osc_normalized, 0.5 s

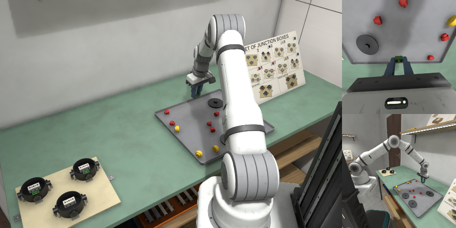R 205 -663 96, 9 -11 -99, 74 68 -1, 21. Base. Camera 189 457 824, 9 -79 -60, -99 -12 0

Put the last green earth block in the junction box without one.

[0.398, 0.660, -0.001, -0.008, -0.012, -0.015, 1.00, 0.000, 0.000, 0.000]
